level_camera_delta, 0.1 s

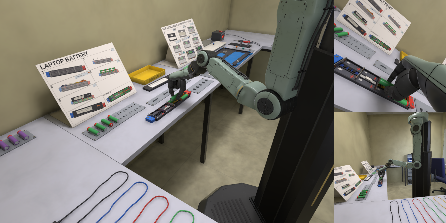R 34 518 974, -11 99 6, -75 -12 66, 3, tips 19 41 148, 21 72 150, 8 54 76, -13 52 67. Base. Camera 1334, -1 54 84, 100 2 0

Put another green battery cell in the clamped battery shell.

R510509504500495501497t501514495i502487496m500500500r500500500 B500500500
